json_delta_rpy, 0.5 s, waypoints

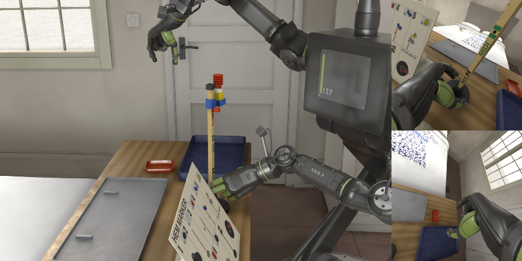R 422 -380 433, -16 -7 -99, 39 -92 1, 39, tips 15 9 124, 15 84 125, 6 43 74, -10 40 66, -21 39 60. L 374 -173 82, 5 -79 -61, -100 -8 2, 65, tips 15 -7 125, 23 -87 125, 7 -87 125, -10 -40 66, -22 -39 60. Base. Camera 1097 786 712, -52 -78 -35, -83 56 -3

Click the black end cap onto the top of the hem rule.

{"right": {"position": {"x": 0.4, "y": 0.5, "z": 0.0}, "thumb": {"thumb_x": 0.1, "thumb_y": -0.2, "thumb_z": 0.0}, "index": {"index_x": 0.1, "index_y": -0.1, "index_z": 0.0}, "middle": {"middle_x": 0.0, "middle_y": 0.0, "middle_z": 0.1}, "ring": {"ring_x": -0.1, "ring_y": 0.0, "ring_z": -0.2}, "little": {"little_x": -0.1, "little_y": 0.4, "little_z": -0.2}}, "left": {"position": {"x": -37.9, "y": 59.3, "z": 29.5}, "rotation": {"roll": 0.3, "pitch": -0.2, "yaw": -13.1}, "thumb": {"thumb_x": -0.6, "thumb_y": 0.2, "thumb_z": 0.0}, "index": {"index_x": -0.1, "index_y": 0.1, "index_z": 0.0}, "middle": {"middle_x": 0.0, "middle_y": 0.1, "middle_z": 0.0}, "ring": {"ring_x": 0.0, "ring_y": 0.1, "ring_z": -0.1}, "little": {"little_x": 0.7, "little_y": -0.1, "little_z": -0.6}}, "base": {"forward": 0.1, "left": 0.1, "turn_left": 0.0}}
